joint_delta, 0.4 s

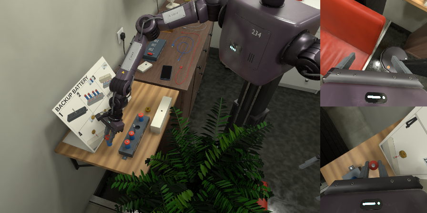R joints 71 33 -109 61 -31 -9 -73, 650 -234 937, 43 8 -90, 19 -98 0, 25. L joints -26 117 -90 120 57 15 -116, 139 446 1060, 49 -28 -83, -47 -88 3, 110. Torso joints 945. Base. Camera 816 441 1879, -39 -55 -74, -83 57 1

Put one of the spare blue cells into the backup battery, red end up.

R571636495741447419551475 L500500499500501500500500 B500500500
